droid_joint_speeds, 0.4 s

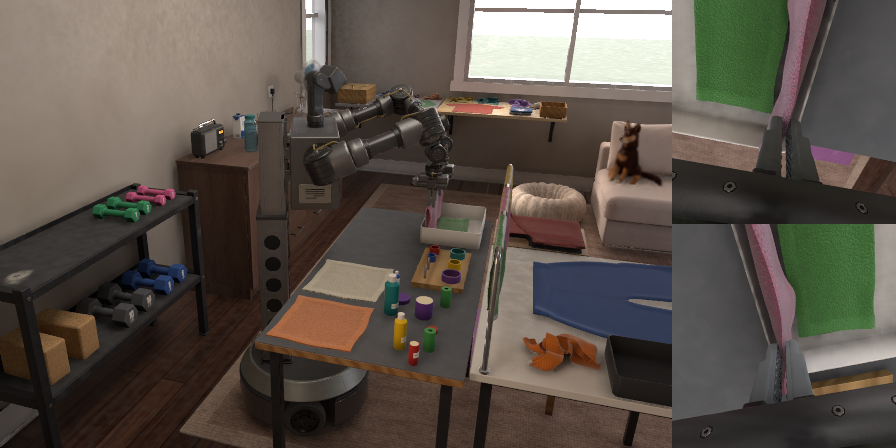R joints 113 -1 -113 91 -66 22 113, 508 -7 141, 0 0 -100, 94 -34 0, 6. L joints 113 14 -119 91 -67 22 55, 564 143 140, 0 0 -100, -94 34 0, 6. Torso joints 652. Base. Camera 24 -2167 906, 5 93 -36, 100 -5 1

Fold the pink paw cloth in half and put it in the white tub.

[-0.01, 0.00, -0.01, -0.01, 0.00, 0.00, -0.01, 0.93, 0.00, 0.00, 0.00, 0.00, 0.00, 0.00, 0.00, 0.93, 0.000, 0.000, 0.000, 0.000]
